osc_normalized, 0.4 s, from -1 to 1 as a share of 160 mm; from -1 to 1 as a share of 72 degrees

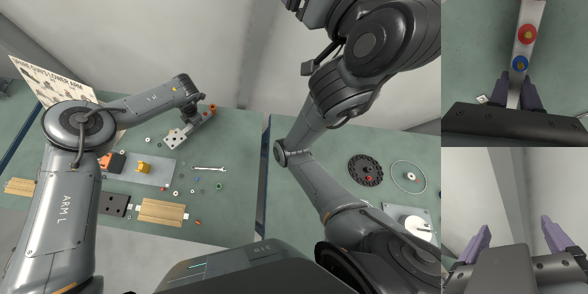R 538 -241 568, 99 0 -14, 0 -100 0, 94. L 572 44 45, 0 0 -100, -86 -52 0, 24. Base. Camera 210 -12 721, 30 -7 -95, -21 -98 0

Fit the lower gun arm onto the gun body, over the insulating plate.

[0.000, 0.000, 0.000, 0.000, 0.000, 0.000, -1.00, -0.186, 0.337, 0.297, 0.000, -0.004, -0.128, 1.00, 0.000, 0.000, 0.000]
